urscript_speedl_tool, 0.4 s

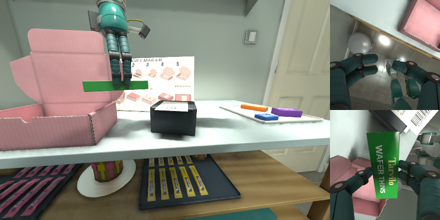R -114 -7 286, 1 100 0, 48 0 -88, 44, tips 0 -30 145, 12 31 146, -12 31 146. L -414 -54 95, 2 98 17, 88 -10 47, 24, tips 0 21 130, 12 -20 131, -12 -20 131. Base. Head -28 14. Camera 936, 0 24 97, 100 0 0

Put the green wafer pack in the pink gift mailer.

speedl(in_tool([-0.230, -0.020, 0.006, 0.00, 0.00, 0.59]), a=5) # right
rq_move(196) # right
set_thumb([0.000, 0.000, 0.000]) # right
set_index([0.000, 0.000, 0.000]) # right
set_middle([0.000, 0.000, 0.000]) # right
speedl(in_tool([0.000, 0.000, 0.000, 0.00, 0.00, 0.00]), a=5) # left
rq_move(207) # left
set_thumb([0.000, 0.000, 0.000]) # left
set_index([0.000, 0.000, 0.000]) # left
set_middle([0.000, 0.000, 0.000]) # left
set_base([0.000, 0.000, 0.000])
set_head([0.00, 0.00])
